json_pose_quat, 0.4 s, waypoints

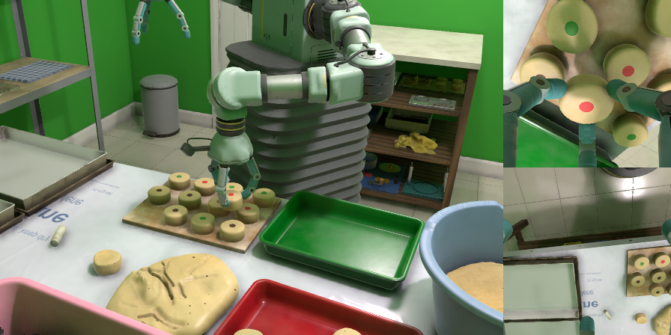R 449 -55 333, 0 0 -100, 0 100 0, 142, tips 0 -82 147, 71 41 147, -71 41 147. L 482 411 81, 0 0 -100, 20 -98 0, 43, tips 0 29 146, 26 -15 146, -26 -15 146. Base. Camera 963 1281 649, -47 -76 -45, -86 52 2
{"right": {"position": [0.449, -0.055, 0.333], "rotation": [0.002, -0.001, -1.000, 0.000], "gripper": 0.142, "thumb": [0.000, -0.082, 0.147], "index": [0.071, 0.041, 0.147], "middle": [-0.071, 0.041, 0.147]}, "left": {"position": [0.482, 0.411, 0.081], "rotation": [0.000, -0.995, -0.098, -0.002], "gripper": 0.043, "thumb": [0.000, 0.029, 0.146], "index": [0.026, -0.015, 0.146], "middle": [-0.026, -0.015, 0.146]}, "base": [0.000, 0.000, 0.000]}

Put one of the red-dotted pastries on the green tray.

{"right": {"position": [0.449, -0.055, 0.334]}, "left": {"position": [0.344, 0.523, 0.082], "rotation": [0.001, -0.992, -0.126, 0.002], "gripper": 0.028, "thumb": [0.000, 0.025, 0.145], "index": [0.020, -0.012, 0.144], "middle": [-0.020, -0.011, 0.144]}}
